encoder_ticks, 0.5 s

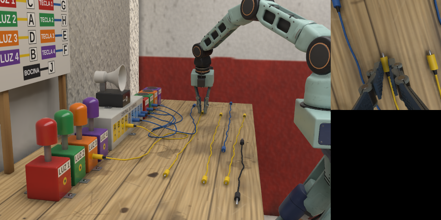R joints 56 62 5 62 -19 47 53, 409 -585 827, -2 -25 -97, -100 9 0, 13. Torso joints 349. Base. Camera 348 1149 1205, 13 -97 -22, -99 -14 1
2681,2753,2103,2750,1833,2583,2653,13,349,0,0,2048

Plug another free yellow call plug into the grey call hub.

2680,2717,2108,2774,1835,2593,2638,0,349,0,0,2048
